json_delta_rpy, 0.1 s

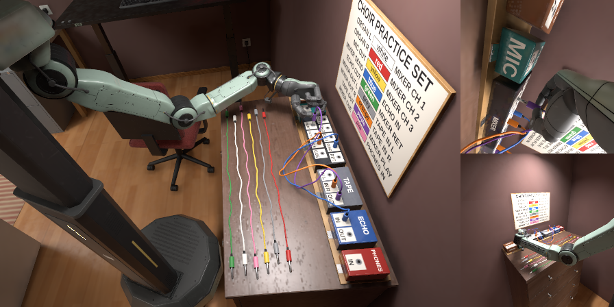R 442 -650 107, -79 -57 -23, 59 -81 0, 0, tips 23 43 128, 24 68 131, 8 54 76, -13 52 67. Base. Camera -319 -712 797, 57 32 -76, 36 -92 -12

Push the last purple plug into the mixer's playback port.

{"arm": {"position": {"x": -0.2, "y": 0.2, "z": -0.8}}}
